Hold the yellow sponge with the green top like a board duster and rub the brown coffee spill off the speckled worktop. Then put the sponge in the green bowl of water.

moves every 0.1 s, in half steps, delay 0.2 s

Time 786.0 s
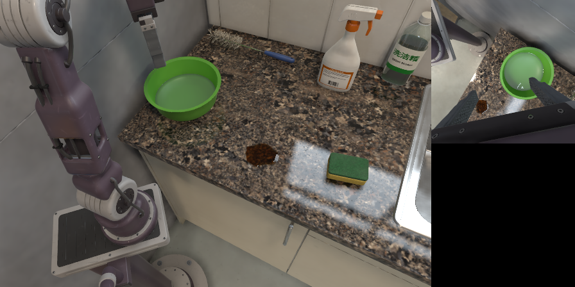C555 R453606394500600500471500596110e439545333

hold
R511504495500502500500
R531512488500504500500
R559522476500508500500
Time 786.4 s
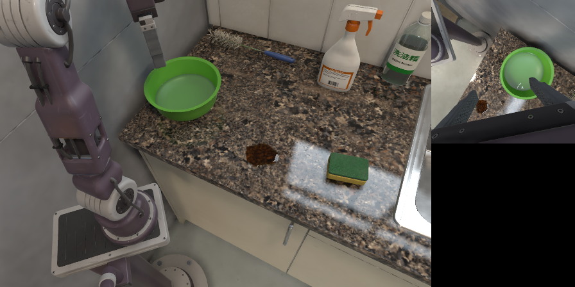C555 R453606394500600500472500596110e439545333

R582532468500510500500
R597536464500512500500
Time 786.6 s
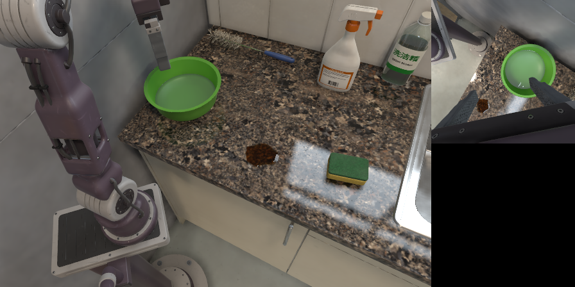C555 R457608393500600500473500596110e439545333

R603538461500514500500
R603538461500514497500
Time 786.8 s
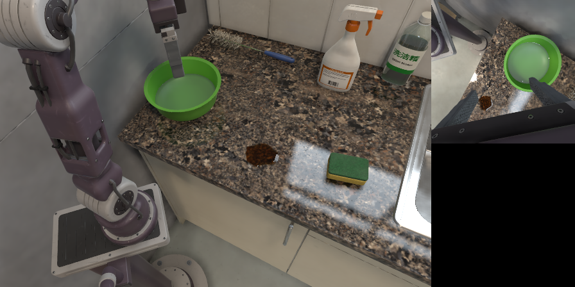C555 R466611389499600500477500597110e441545332

R603538461500514497500
R603540461498514499500
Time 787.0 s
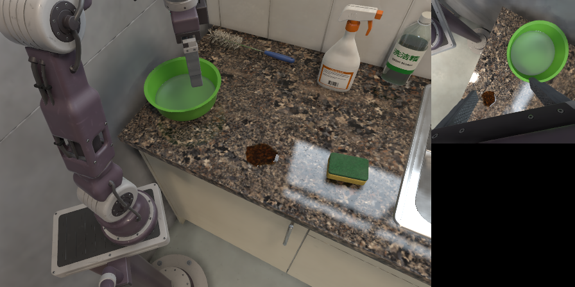C555 R476615385499600500482499598110e443545332

R604540459498514499500
R603540461500514497500
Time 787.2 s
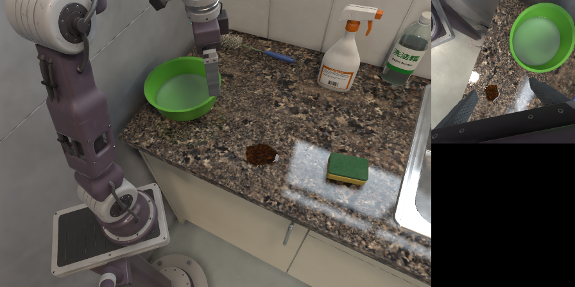C555 R486619382499600500486499599110e446546333

R601538462500514497500
R604538462500514497500
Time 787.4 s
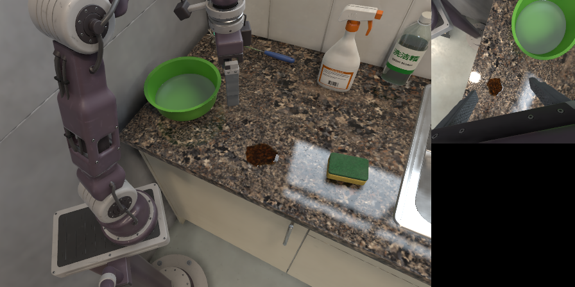C555 R496623378499600500491500600110e451547335

R604538462500514497500
R604538462501514498500
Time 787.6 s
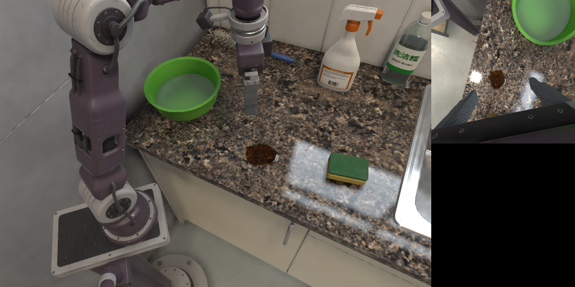C555 R507627374499600500496500600110e456549336

R604540462501514498500
R603540461498514499500
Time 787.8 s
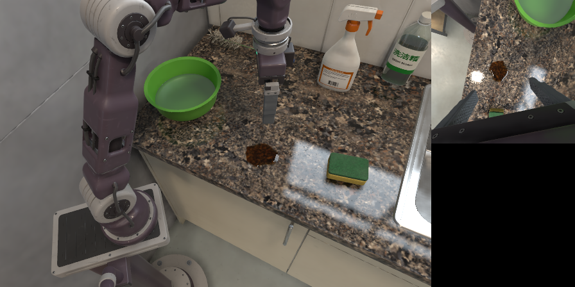C555 R517630370499600500501500600110e463552338

R605540460498514499500
R604540462500514497500
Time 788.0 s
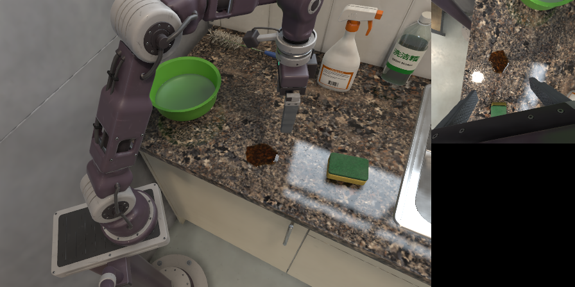C555 R527634366499600501506499600110e470555339

R604540462500514497500
R600544464500514497500
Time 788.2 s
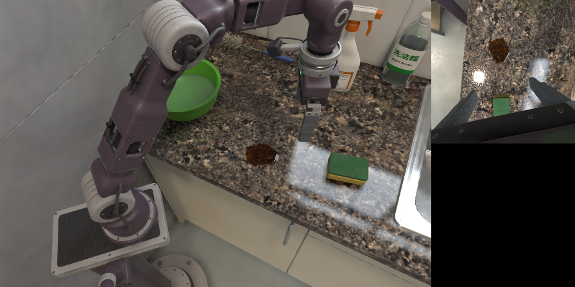C555 R540639361499600500512500599110e483564340

R600550464500514497500
R591562467500514497500
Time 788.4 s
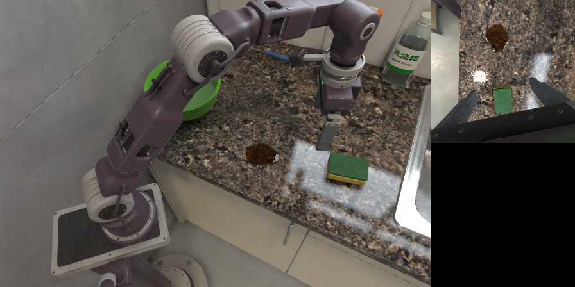C555 R547642358499600500515500599110e486567340

R580576471501514498500
R558578481501512498500
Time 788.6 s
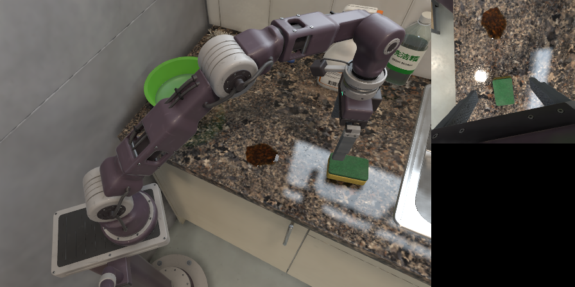C555 R557647355499600500520500598110e495575340

R537570490500508497500
R521546495500506497500
